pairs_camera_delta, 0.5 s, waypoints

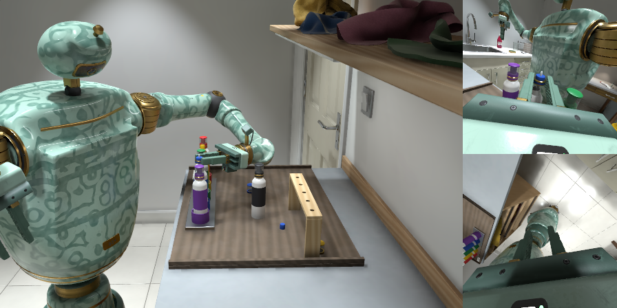R -351 144 687, 18 85 50, -63 49 -61, 32. L -81 15 1191, -83 10 -55, -55 -28 79, 24. Base. Camera 570, 0 -95 -32

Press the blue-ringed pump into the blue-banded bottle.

R: position x=+0 y=+0 z=+0 | L: position x=+2 y=+9 z=+1 rotation rx=-0.4 ry=+0.2 rz=-0.6 grip=-23 | base forward=+0 left=+0 turn_left=+0.0
